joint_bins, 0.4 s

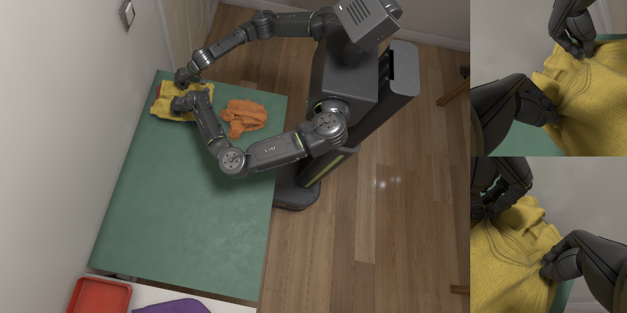R joints 59 21 -71 77 36 -60 43, 623 -49 62, 0 0 -100, 97 25 0, 0, tips 12 32 105, 19 42 106, 5 43 105, -11 39 102, -23 40 91. L joints 62 28 -79 85 39 -59 50, 601 65 65, 0 0 -100, -96 26 0, 1, tips 13 -29 106, 17 -41 105, 4 -43 106, -11 -38 102, -24 -40 92. Torso joints 725. Base. Camera 328 646 1155, 1 -36 -93, -98 -19 7

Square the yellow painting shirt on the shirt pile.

134 127 131 127 134 123 123 0 128 128 128 128 128 128 128 128 128 128 128 128 128 128 128 134 127 131 125 135 125 122 0 128 128 128 128 128 128 128 128 128 128 128 128 128 128 128 128 128 128 128
